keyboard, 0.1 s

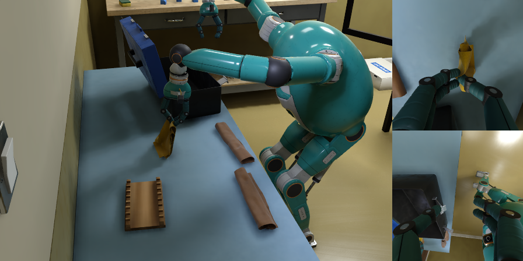R 62 587 1888, 4 94 -35, 93 9 36, 60, tips 0 -40 146, 12 38 147, -12 37 147. L -77 677 1217, -11 99 -1, -99 -11 -12, 0, tips 0 9 144, 12 -3 146, -12 -3 146. Base. Camera 788, 0 51 86, 100 0 0

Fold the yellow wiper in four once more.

L> d1 r5
